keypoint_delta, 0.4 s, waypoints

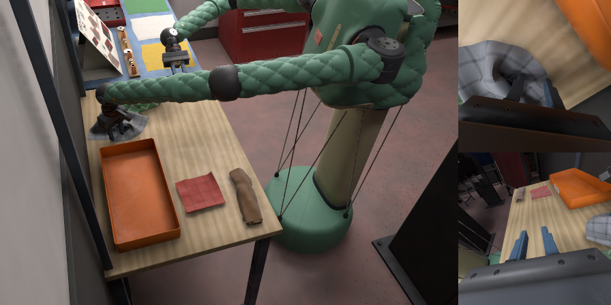R -152 1006 1405, 29 38 -88, -95 0 -31, 28. L -401 1146 1187, 1 100 0, -64 1 -77, 39. Base. Camera 2011, 4 72 70, 100 -5 0

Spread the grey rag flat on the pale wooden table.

R500500500 L496502496508500510491500489 B500500500
